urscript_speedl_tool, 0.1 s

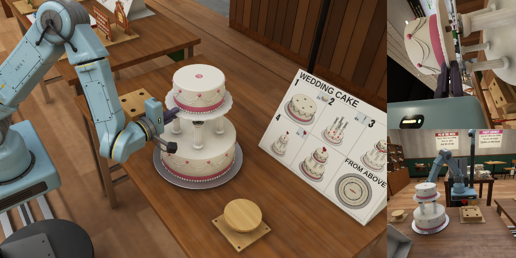R -59 613 788, 74 0 67, 1 100 -1, 4. Camera 854, 0 65 76, 100 1 0

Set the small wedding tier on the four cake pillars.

speedl(in_tool([-0.005, 0.016, -0.008, 0.08, 0.00, 0.01]), a=5)
rq_move(255)
